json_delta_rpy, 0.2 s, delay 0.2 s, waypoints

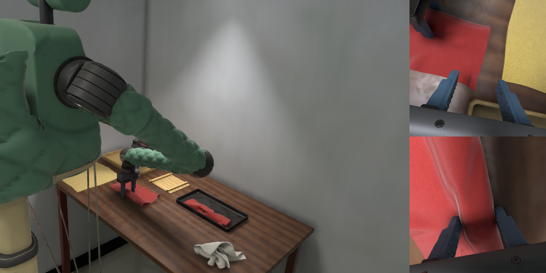R 527 211 14, 0 0 -100, -100 -1 0, 51. L 637 328 85, -54 -1 -84, -4 100 2, 55. Base. Camera -443 -1088 957, 71 60 -35, 67 -74 9

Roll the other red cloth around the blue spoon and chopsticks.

{"right": {"position": {"x": 0.1, "y": -0.5, "z": 0.6}, "rotation": {"roll": 0.0, "pitch": 0.2, "yaw": 0.0}, "grip": 0.41}, "left": {"position": {"x": 0.1, "y": 0.1, "z": -0.2}, "rotation": {"roll": 0.1, "pitch": 0.2, "yaw": 0.3}}, "base": {"forward": -0.1, "left": 0.0, "turn_left": 0.0}}
